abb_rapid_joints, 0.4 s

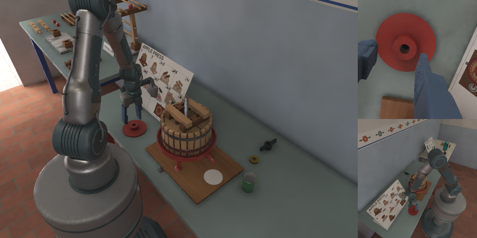R joints -43 30 130 1 20 131, 327 279 72, 0 1 -100, 100 3 0, 57. Torso joints 102. Base. Camera -19 -646 904, 40 63 -66, 84 -55 -2
MoveAbsJ [-43.2,30.1,129.7,0.5,19.8,131.2], vmax, fine, tool0;
g_MoveTo 56.7;
Set_torso [102.2];
Set_base [0.0,0.0,0.0];

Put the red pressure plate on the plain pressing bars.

MoveAbsJ [-43.2,33.0,129.2,0.6,17.5,130.7], vmax, fine, tool0;
Set_base [0.0,0.1,0.0];
